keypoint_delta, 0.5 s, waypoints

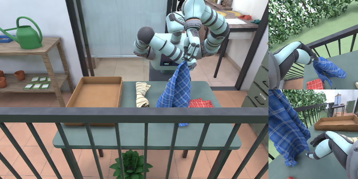R 202 544 704, 3 56 -83, -100 0 -4, 28, tips 13 19 104, 17 59 105, 3 60 105. L 194 307 622, -29 95 -9, -30 0 95, 0, tips 11 -47 99, 17 -35 101, 3 -44 104. Base. Camera 1468, -1 59 81, 100 2 0

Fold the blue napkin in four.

R499508482505500501496500500t500500500i500500500m500500500 L500500500t506485490i499508494m501508495 B500500500
